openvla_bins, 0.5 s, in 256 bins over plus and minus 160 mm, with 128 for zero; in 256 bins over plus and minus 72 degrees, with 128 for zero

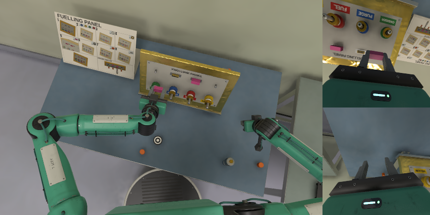R 420 72 1197, -1 -7 100, -100 8 -1, 51. L -14 -76 1117, 21 -68 70, -97 -21 9, 38. Base. Camera 1324, 0 -26 -97

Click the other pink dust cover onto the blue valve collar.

128 128 128 128 128 128 119 176 105 126 147 131 130 65 128 128 128
